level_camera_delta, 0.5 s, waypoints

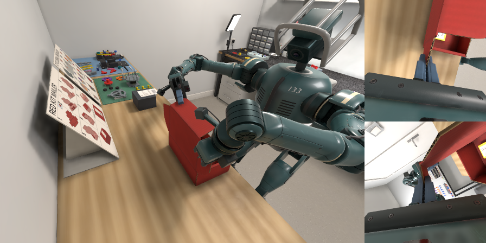R 12 306 536, 12 12 -99, 28 95 15, 2. L 89 366 317, -15 93 33, 88 -2 47, 2. Base. Camera 535, 3 59 81, 100 -5 0

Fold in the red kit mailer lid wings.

R503518502480498536498 L500501499501499499498 B500500500
